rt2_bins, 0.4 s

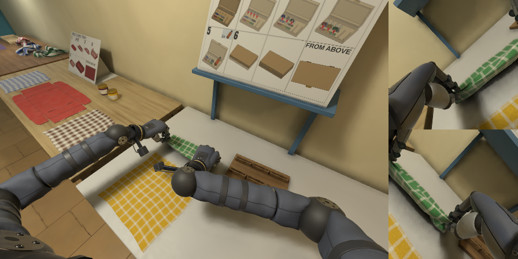R 510 104 55, 40 -12 -91, 91 -2 40, 0, tips 17 35 125, 21 50 125, 4 51 125, -13 47 122, -28 49 109. L 577 297 55, 39 -15 -91, -80 43 -41, 0, tips 14 -37 124, 22 -50 126, 1 -50 126, -13 -47 122, -27 -49 109. Base. Head 18 42. Camera 130 26 567, 71 23 -67, 31 -95 0

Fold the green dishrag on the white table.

0 122 130 111 129 128 124 255 128 128 128 128 128 128 128 128 128 128 128 128 128 128 128 123 129 110 128 128 126 255 128 128 128 128 128 128 128 128 128 128 128 128 128 128 128 128 128 128 128 128
